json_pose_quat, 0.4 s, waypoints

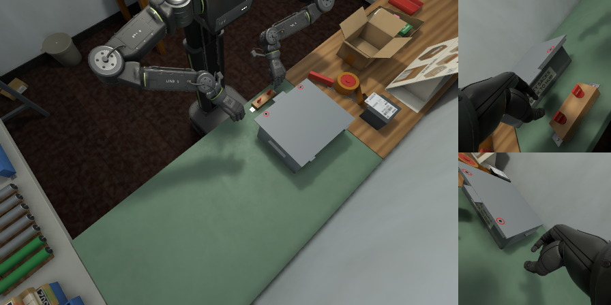R 411 -244 183, 16 6 -98, 93 34 17, 12, tips 12 22 104, 13 56 105, 5 37 63, -8 34 55, -18 33 50. L 373 30 105, 21 -8 -97, -91 34 -23, 11, tips 12 -23 104, 13 -55 106, 5 -37 63, -9 -34 55, -18 -33 50. Base. Camera 720 -563 951, -26 23 -94, 67 74 -1
{"right": {"position": [0.411, -0.244, 0.183], "rotation": [0.049, 0.571, 0.816, 0.072], "gripper": 0.012, "thumb": [0.012, 0.022, 0.104], "index": [0.013, 0.056, 0.105], "middle": [0.005, 0.037, 0.063], "ring": [-0.008, 0.034, 0.055], "little": [-0.018, 0.033, 0.050]}, "left": {"position": [0.373, 0.030, 0.105], "rotation": [0.065, -0.568, 0.815, -0.094], "gripper": 0.011, "thumb": [0.012, -0.023, 0.104], "index": [0.013, -0.055, 0.106], "middle": [0.005, -0.037, 0.063], "ring": [-0.009, -0.034, 0.055], "little": [-0.018, -0.033, 0.050]}, "base": [0.000, 0.000, 0.000]}

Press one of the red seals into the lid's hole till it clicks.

{"right": {"thumb": [0.013, 0.022, 0.104], "middle": [0.005, 0.036, 0.063], "ring": [-0.008, 0.033, 0.055], "little": [-0.017, 0.033, 0.050]}, "left": {"position": [0.369, 0.023, 0.100], "rotation": [0.004, -0.599, 0.801, -0.011], "gripper": 0.010, "index": [0.013, -0.055, 0.105], "ring": [-0.009, -0.034, 0.056], "little": [-0.017, -0.033, 0.050]}}
